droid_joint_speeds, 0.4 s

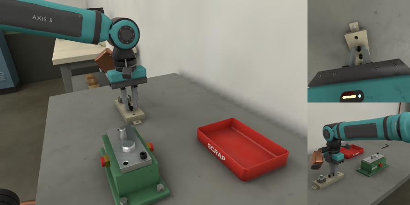R joints 9 -11 117 0 74 -88, 530 -70 39, 0 0 -100, -98 18 0, 20. Camera 279 -635 323, 47 78 -42, 84 -54 -7

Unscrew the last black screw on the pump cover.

[0.00, -0.01, -0.07, 0.00, 0.09, 0.25, 0.82]
